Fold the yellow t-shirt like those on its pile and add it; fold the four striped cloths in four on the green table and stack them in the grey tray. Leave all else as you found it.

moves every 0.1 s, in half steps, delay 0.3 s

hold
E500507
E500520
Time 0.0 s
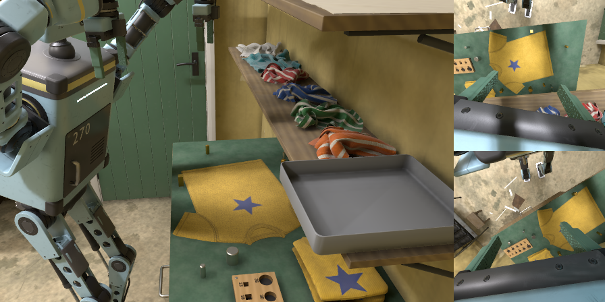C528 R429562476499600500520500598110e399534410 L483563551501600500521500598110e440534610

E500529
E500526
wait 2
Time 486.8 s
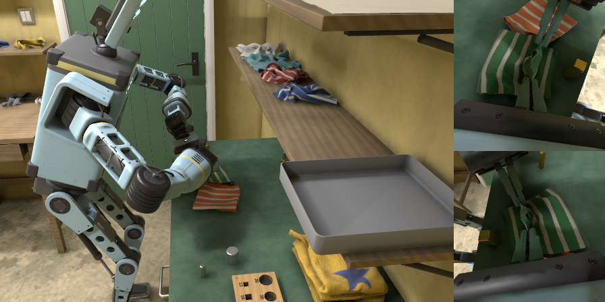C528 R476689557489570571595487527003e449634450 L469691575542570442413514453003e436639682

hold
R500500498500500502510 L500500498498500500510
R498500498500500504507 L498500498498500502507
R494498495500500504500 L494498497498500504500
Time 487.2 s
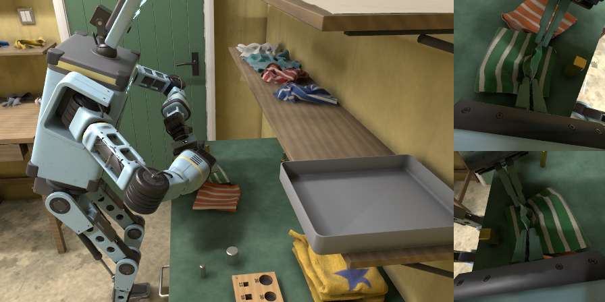C528 R476689556490570571595486527003e449635450 L469692575542570443413514453003e435640681

R492498495498500504506 L492498497498500504509
R493498493497500508500 L492498495497500506500
R491498493497500510516 L490496495497500508512
R491496493497500508500 L491496493495500508500
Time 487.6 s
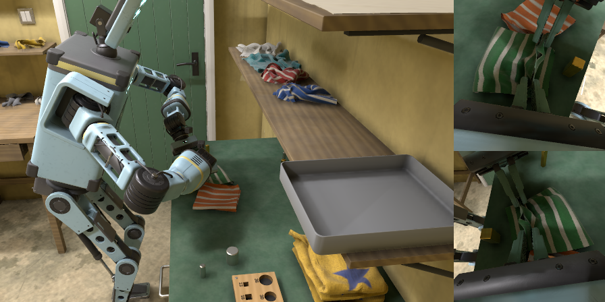C528 R475689556488570571595488527013e448634449 L468692574541570442413512453009e435640682

R491496493497500508516 L489498493495500508507
R493498493497500508500 L490498495495500508500
R494498495499500506504 L492496495497500506503
R494498495500500504500 L494498497498500504500
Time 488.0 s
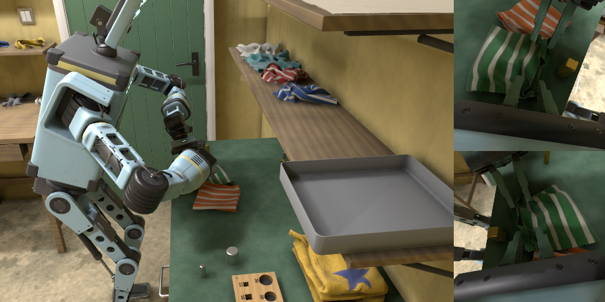C528 R473689554484570569596494527029e448634449 L466691573537570440412506453028e435640682

R494498497498500504500
L498500500500500502500
R500500500
hold
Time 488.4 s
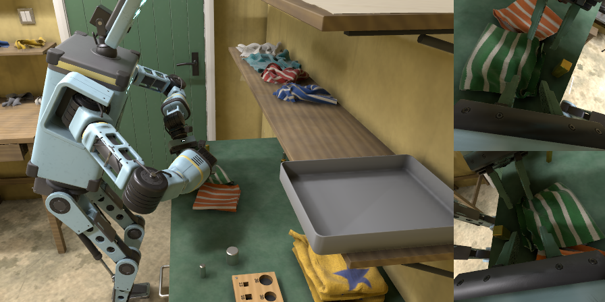C528 R472688553481570569596499527038e448633448 L464691572534570438412501453038e435640682

hold
R500492500 L498494500
R500482500 L498484500
R502472498502502500500 L496474502e510478503
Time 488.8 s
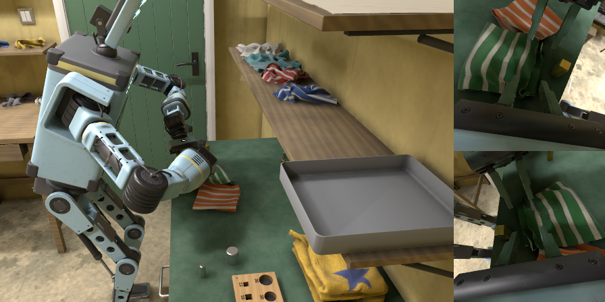C528 R471688553481571568596500527038e448633448 L464691572534571438412500453038e435639682

R503466494500504500500 L494468503502500502500e512472505
R505462488498510500500 L497460512504498502500e507472509
R510460483498514500500 L498452520504494502500e505472515
R515466471496518500500 L499454528504488502500e498472520
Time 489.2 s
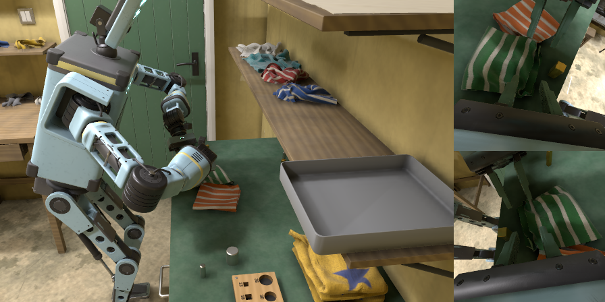C528 R472683553481570569596500526038e448632447 L463686572534571438412500453038e436637682

R518474462494520499500 L500460538504484504500
R521480454496520500500 L501466546504486504500
R521486450496518502500 L501474550504488502500
R523490448496518502500 L503480553504488500500
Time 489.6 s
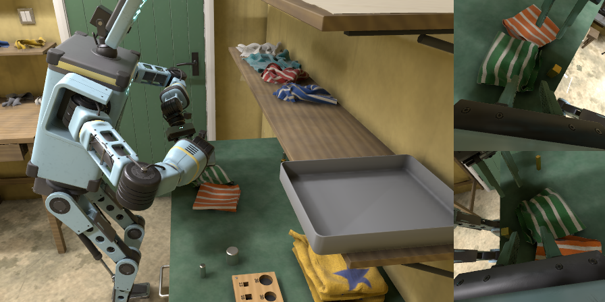C528 R474676547490573568599500515038e446627443 L463677577536573442415500447038e437631685

R523494450496516500500 L503484553504488502500
R519496454496512500500 L503488547502490502500
R516498461496510500500 L502492538502492502500e473478525
R513500471 L503496528e480482518
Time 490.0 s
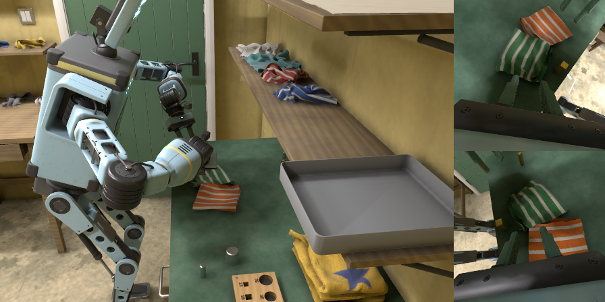C528 R479673536499575567600501501038e439621436 L463671589540575448421500439038e431626693

R508500481498504500500 L502498520502498500500e485490512
R505502488 L501500510500498500500e493496507
hold
R500500500
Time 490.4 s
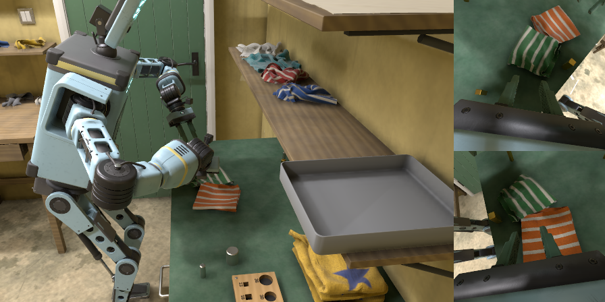C528 R482672529503576565600500494038e434619433 L464670596541577451424500435038e425621698

hold
R500500500500502500500
R502500500498504502500 L502500502
R504502498498508502503
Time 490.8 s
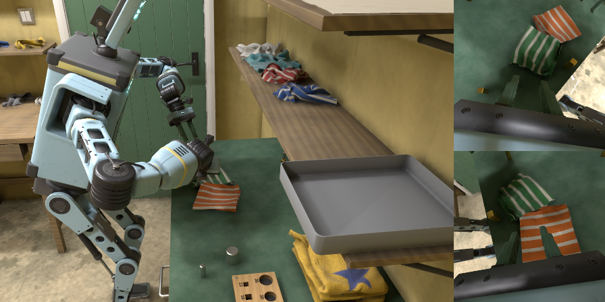C528 R483672528504576564600500494038e433619432 L464669597542576451424500435038e424621699

R506502497496514504500 L502498504502500500500
R509502495493520505500e502490500 L501496506
R511502493491524507500 L501494508
R513504491491528507500 L503496512
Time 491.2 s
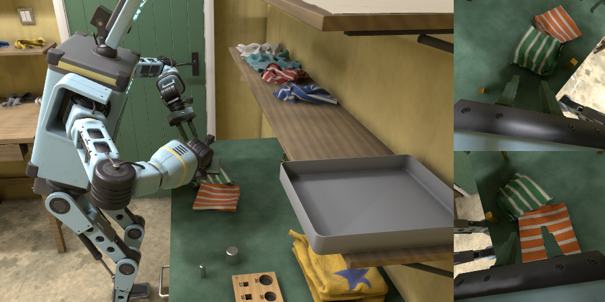C528 R483672528506577563599501489041e434618432 L464669597542577451424500435038e424621699

R513506491491530507500 L503496512502500502500
R515504491489532509500 L503494512
R515504491489532509500 L503494512
R513506491489530509500 L505494513
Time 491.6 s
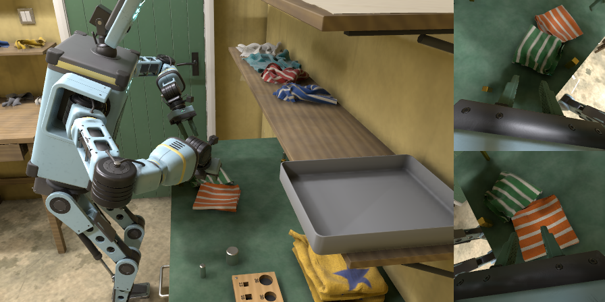C528 R486673526514582556595505469041e434617433 L464668600542577452424500435038e422619700

R511506491489530507500 L505494515502498502500
R513506489491530507503 L505496515
R513508489491530509500 L503496514502500500500
R511508491489532509500 L503496514
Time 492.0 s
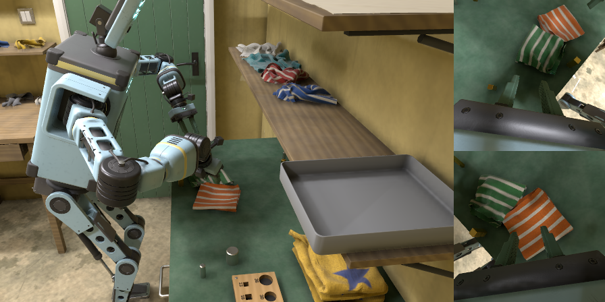C528 R489674524520587545585507448041e437617434 L465667602541578452424500435038e420617702

R511508491491532509500e521498512 L505496515502500502500
R511508491493530509500 L507496515
R511510491495530512500 L506496517
R509508491497532512500 L504494517500498500500
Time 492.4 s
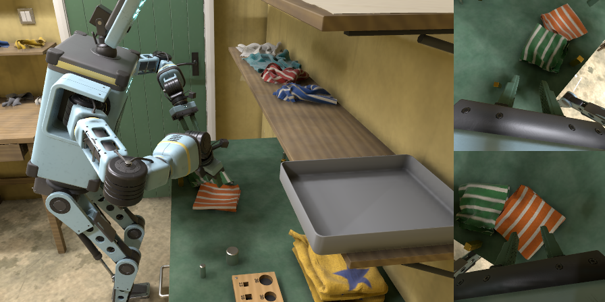C528 R491676522524591533569508428041e440619436 L466666606541579454425500434038e418615703

R507512493497532512500 L504496517502496500500
R509514493497530512500 L506496519
R511514493499530512500 L508496521502498502500
R509514493499530512500 L508496521
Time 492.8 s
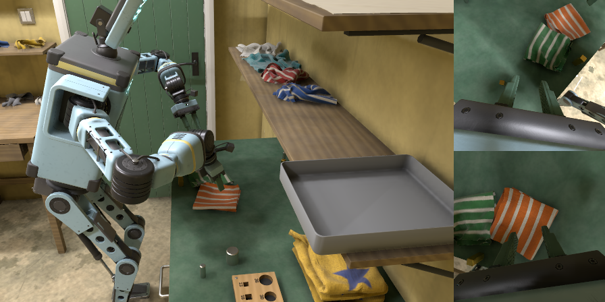C528 R493678520523594524550510414044e444619439 L467665609541579455425500434038e416614705

R507516491497532512500 L508496521500498500500
R509516493497532512500 L506498521500498500500
R509518493499530510500 L506498521502498502500
R507518493499530510500 L508496521
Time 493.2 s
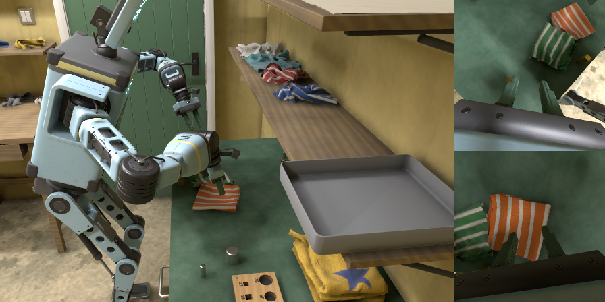C528 R495681518519597517527512404044e446621442 L469664614541580456426500432038e413612706

R507516495497526510500 L508498519502498500500
R506514497497522508500 L506498517
R504512496499516506500 L505498513500498500500
R502506496500512504500 L503500508
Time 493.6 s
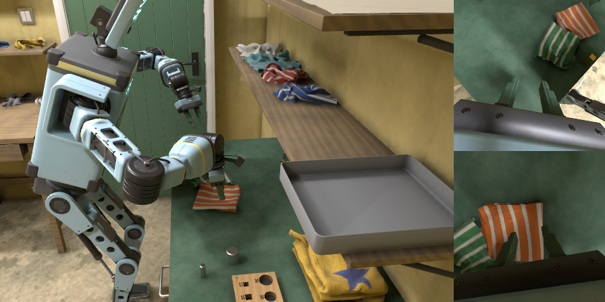C528 R497685517515598512503512401044e448623444 L470663618541581457427500431038e409611708

R502502498 L502500504
hold
hold
hold
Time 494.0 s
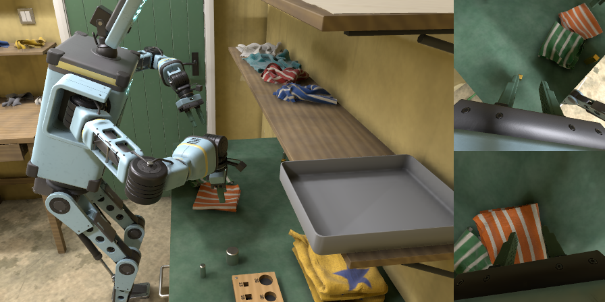C528 R498687516512599510491511401044e450624446 L471663621541581458428500430038e408611709

R498504498e500494500
R498510498
R500516496502502500500
R500522496
R501524494
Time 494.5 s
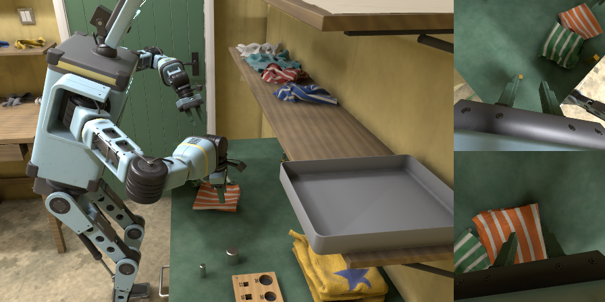C528 R498687516512599509491510401044e450624446 L471663621541581458428501430038e407610709

R499528494
R499526494502500502500
R501522494
R500518496500502500500
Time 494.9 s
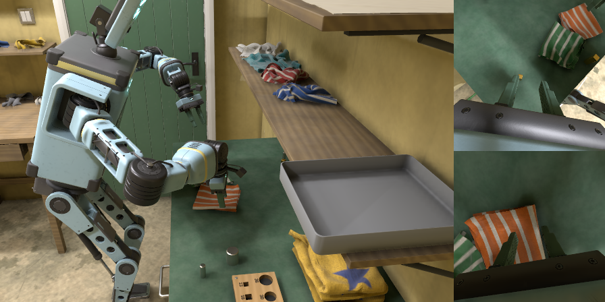C528 R498692515512599510490511401044e449625446 L471663621541581458428500431038e407610709

R500512498
R500506500
hold
hold
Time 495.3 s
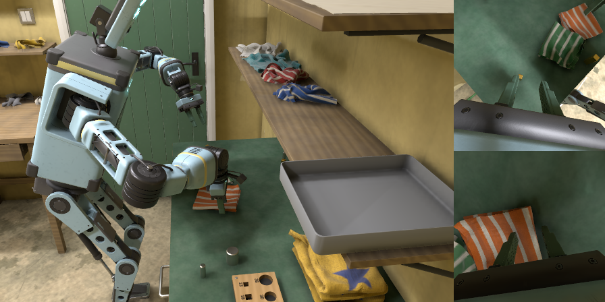C528 R498697514511599510490512401044e448627446 L471663621541581458428500431038e407610709

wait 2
R500502500
R500506500
R500506500
R500506500
R500506500
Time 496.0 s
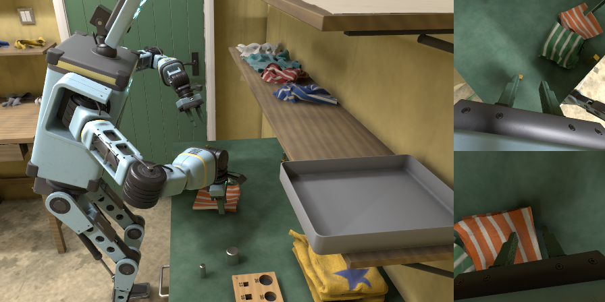C528 R498698514511599510489512401044e448628446 L471663621541581458428500430038e407610709

R500508500502500500500
hold
R498506500
hold
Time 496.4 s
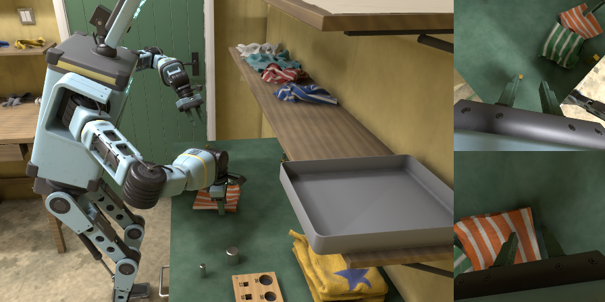C528 R498698514511599510489511401044e448628446 L471663621541581458428500430038e407610709

hold
hold
R500506502500500500496
R500506504
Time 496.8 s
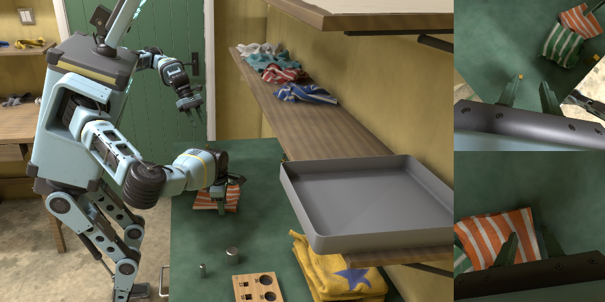C528 R498698514511599511489512401044e448628446 L471663621541581458428500430038e407610709

R499506506502500500493 L500500500
R499504508
R501504508502500500494
R501504510
R501504508502500500495
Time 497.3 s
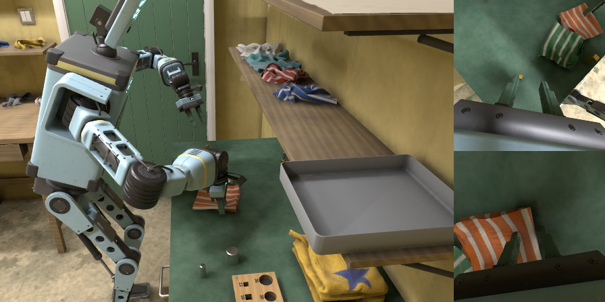C528 R498698514511599510489511401036e448628446 L471663621541581458428500431038e407610709

R501504510
R501504508502500500494
R501504508
R501504508500500498494
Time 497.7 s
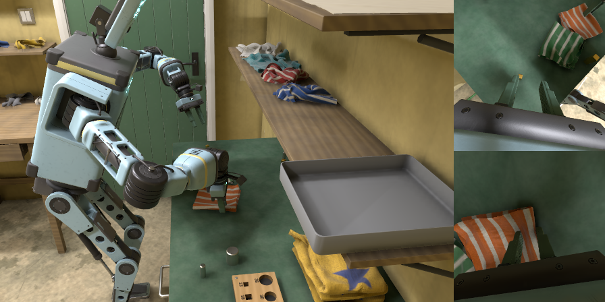C528 R498699515511599510489511401026e449628447 L471663621541581458428500431038e407610709

hold
R499504508502498500495
R499504508
R501504508500500500495
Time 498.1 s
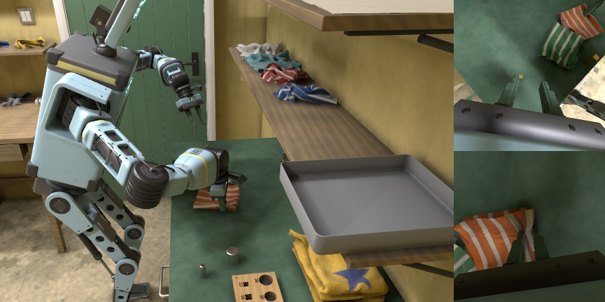C528 R498699516511599510489511401015e450629448 L471663621541581458428500430038e407610709

hold
R499506506500500500495
R500506504502500500495
hold
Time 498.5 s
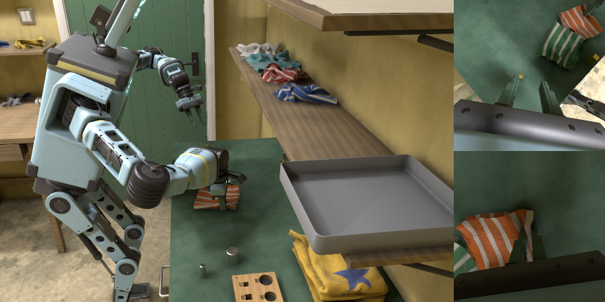C528 R498699517511599511490512401010e450629448 L471663621541581458428501430038e407610709

hold
hold
R498502502
hold
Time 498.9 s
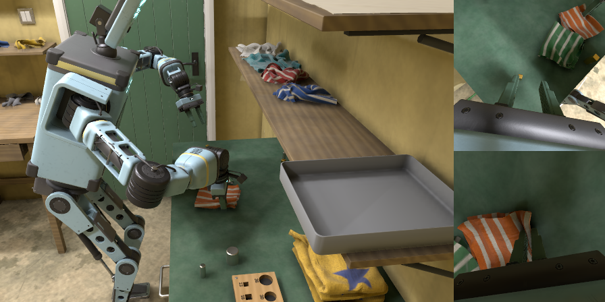C528 R499699518512599511489513401009e450629449 L471663621541581458428500430038e407610709

hold
R498500502
hold
hold
R498500500
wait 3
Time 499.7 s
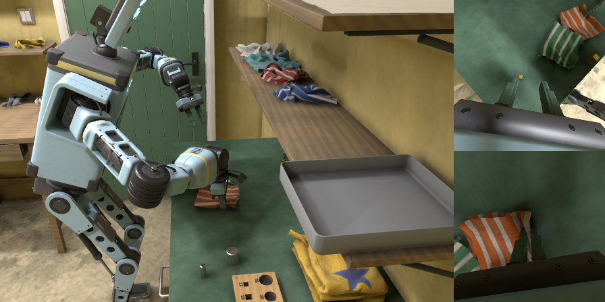C528 R498698518512599511489513401008e450629448 L471663621541581458428500431038e407610709

R500498502
R500492502500500498500
R500486504502500498500
R502480504502500496500
R502476502504500496500
R502472504505502494500
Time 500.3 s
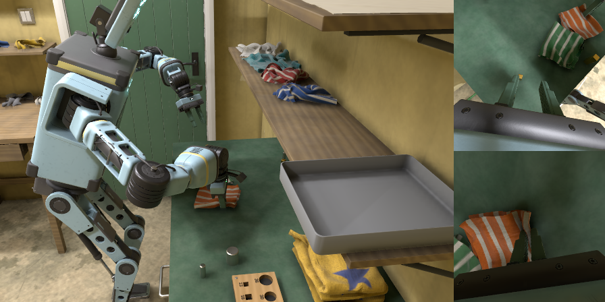C528 R498697518512599511490513401007e450629448 L471663621541581458428500430038e407610709

R501470506505502494500
R501470506505500494500
R502474504504500496500
R500478504504500496500
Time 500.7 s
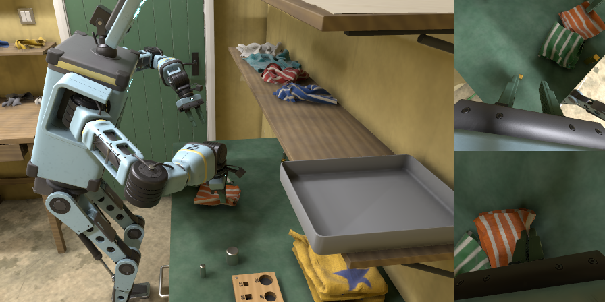C528 R498692519515598514489516402004e449627447 L471663621541581458428500431038e407610709

R500484504
R500490502
R500494502
hold
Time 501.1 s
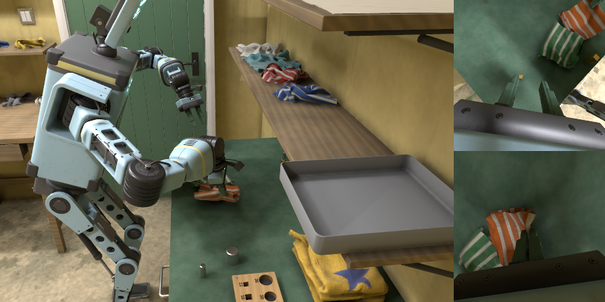C528 R498686520519597517490519402004e448625445 L471663621541581458428500430038e407610709

hold
hold
hold
R500496502500500498500
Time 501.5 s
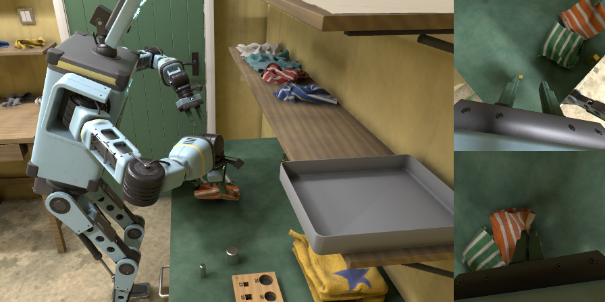C528 R498685520519597518490520402004e448625445 L471663621541581458428500430038e407610709

R498492504500502496500
R498484504498502496500
R497480506497502494500
R497474510495500491500
R495472512495502491500
R495470514495502491500
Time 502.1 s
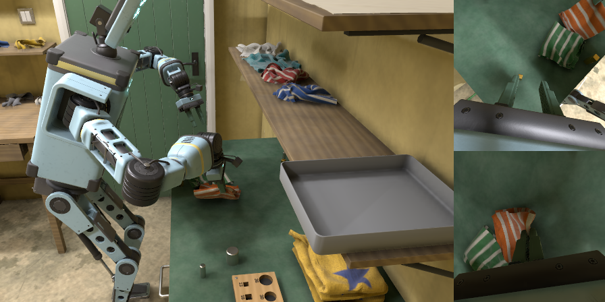C528 R498683521521596517489520402004e448625445 L471663621541581458428500431038e407610709

R495470514495502491500
R495470514495502491500e513486507
R495470514495500491500
R495470514495498491500
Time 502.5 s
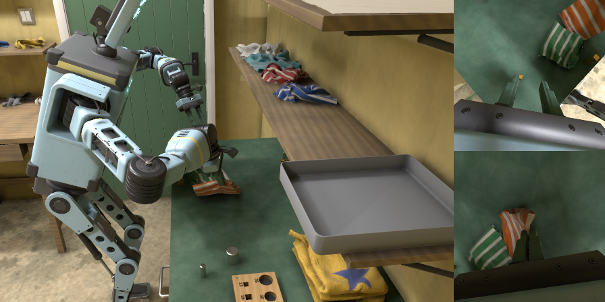C528 R497677523528595513490517402004e450623446 L471663621541581458428500431038e407610709

R493472513493498491500
R492472515493496491500
R492472517493496493500
R490472515493496493500
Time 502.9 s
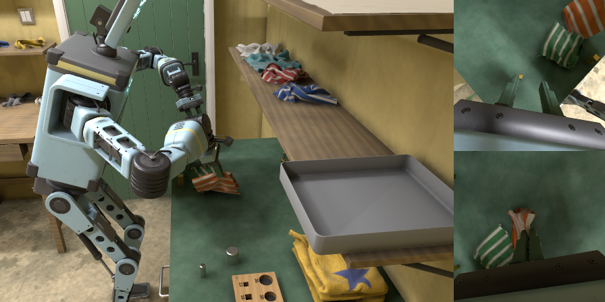C528 R496670526534594509491513401004e453621448 L471663621541581458428500430038e407610709

R490472515493496491500
R492478515495498493500
R495482512494498495500
R495486510496498496500
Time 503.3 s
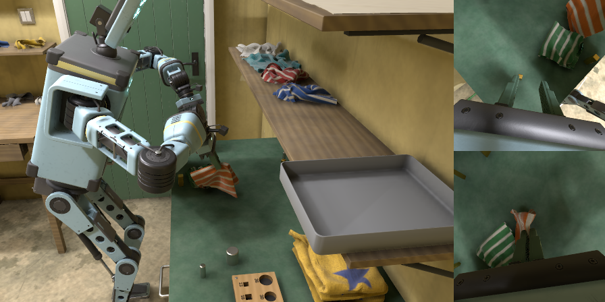C528 R494664530539592505494508401004e457619452 L471663621541581458428500430038e407610709

R495490506
R498496504498500498500
R500498502
hold
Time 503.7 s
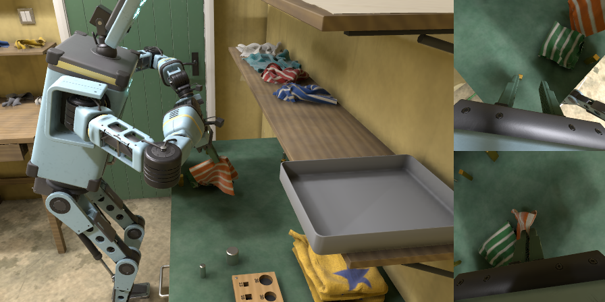C528 R493660533544590502496505400004e460618455 L471663621541581458428500430038e407610709

hold
hold
hold
hold
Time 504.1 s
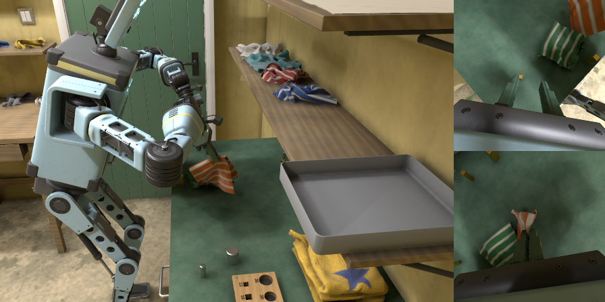C528 R492659533545590502496504400004e460618456 L471663621541581458428500431038e407610709

hold
hold
hold
hold
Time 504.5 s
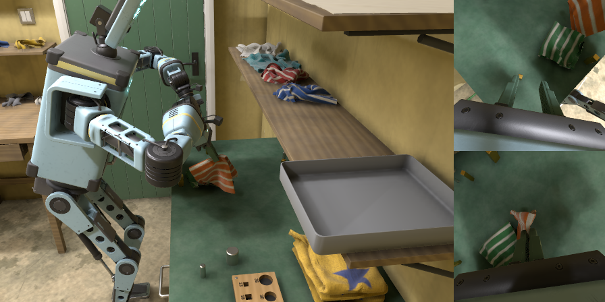C528 R492659533544590502496504400004e460618456 L471663621541581458428500431038e407610709

hold
R498500502500496500500
R496498504500492500500
R493496505500488498500
R491494505498486498500
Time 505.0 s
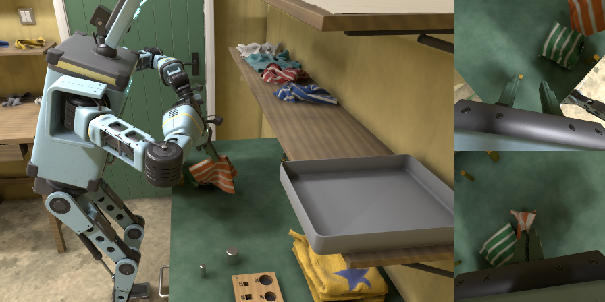C528 R492659533544590502496504400004e460618456 L471663621541581458428500430038e407610709

R489494507498482498500
R489494509498478496500
R489494509498478496500
R489494509498478496500e495488489
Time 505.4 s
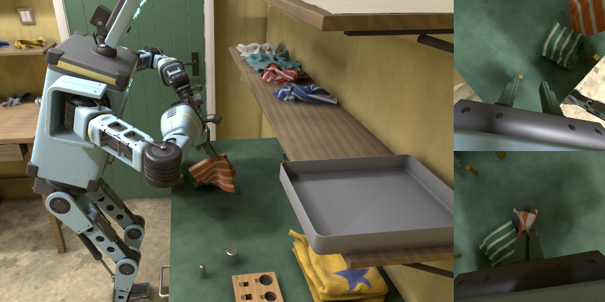C528 R491658534545589505504504400004e460618455 L471663621541581458428500431038e407610709

R489494509498476496500
R491494507498476496500
R493496505500478496500
R493496505500478496500
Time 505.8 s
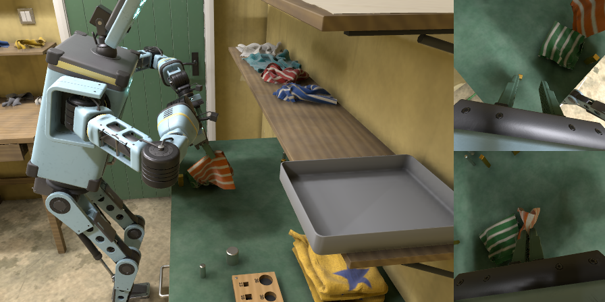C528 R489657536546588512521502402004e458616453 L471663621541581458428500431038e407610709

R493498505500478496500
R496498504502478496500
R496496504504476496500
R494496503502476496500
